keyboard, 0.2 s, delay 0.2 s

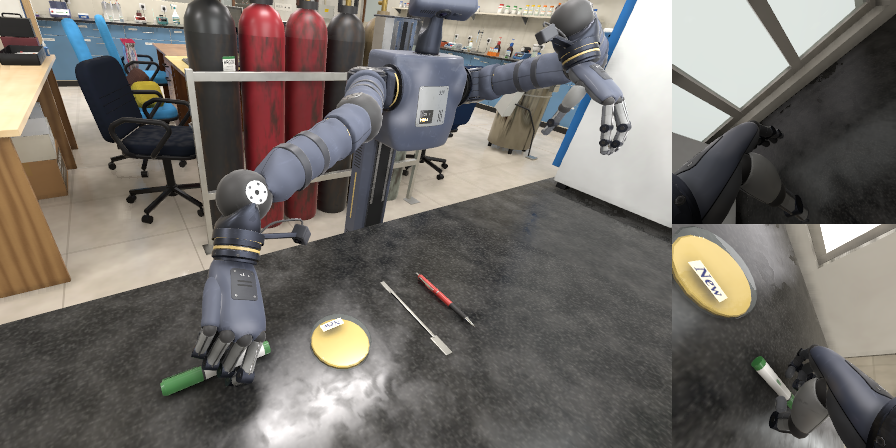R -116 397 273, -39 89 -23, 51 0 -86, 16, tips 17 25 106, 17 69 108, 6 44 74, -10 40 66, -21 39 59. L 492 166 656, 0 100 0, -52 0 85, 96, tips 15 12 123, 21 -106 124, 4 -106 125, -13 -107 122, -28 -104 102. Camera 409, 5 53 85, 100 -9 0

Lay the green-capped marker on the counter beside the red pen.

R> f2
